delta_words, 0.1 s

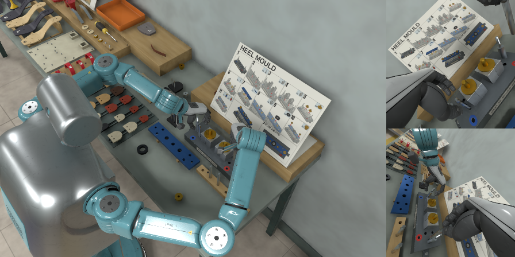R 141 969 709, -1 100 8, -2 -8 100, 0, tips 16 38 124, 24 50 125, 7 56 125. L 19 1060 882, 8 100 5, -85 10 -51, 38, tips 15 -20 125, 24 -73 126, 7 -73 125. Base. Camera 1176, 0 78 63, 100 1 0

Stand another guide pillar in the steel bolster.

R right 10 up 12 away 31 cw 16 tipright 1 open 1t500506498i499499500m500494497 L left 13 up 27 away 4 tipnear 1 cw 1 tipleft 1 open 6t500503500i500497500m500497500 B500500500
